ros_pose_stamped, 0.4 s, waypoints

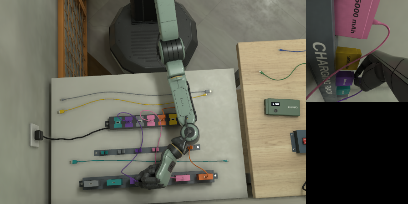R 901 -106 958, 17 -92 -34, 91 2 41, 0, tips 14 50 147, 22 66 149, 8 54 76, -14 52 68. Base. Camera 865 -55 2269, -20 1 -98, 5 100 0
pose: {position: {x: 0.9006, y: -0.1060, z: 0.9580}, orientation: {x: 0.650, y: 0.498, z: -0.259, w: 0.512}}
gripper: {position: 0.0000}
thumb: {thumb_x: 0.0141, thumb_y: 0.0501, thumb_z: 0.1465}
index: {index_x: 0.0219, index_y: 0.0663, index_z: 0.1495}
middle: {middle_x: 0.0083, middle_y: 0.0536, middle_z: 0.0763}
ring: {ring_x: -0.0141, ring_y: 0.0518, ring_z: 0.0676}
base: {forward: 0.0000, left: 0.0000, turn_left: 0.000}

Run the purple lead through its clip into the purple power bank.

pose: {position: {x: 0.9006, y: -0.1070, z: 0.9509}, orientation: {x: 0.651, y: 0.500, z: -0.260, w: 0.509}}
gripper: {position: 0.0001}
thumb: {thumb_x: 0.0242, thumb_y: 0.0745, thumb_z: 0.1354}
index: {index_x: 0.0278, index_y: 0.0362, index_z: 0.1348}
middle: {middle_x: 0.0083, middle_y: 0.0536, middle_z: 0.0761}
ring: {ring_x: -0.0142, ring_y: 0.0519, ring_z: 0.0676}
base: {forward: 0.0002, left: 0.0000, turn_left: 0.000}
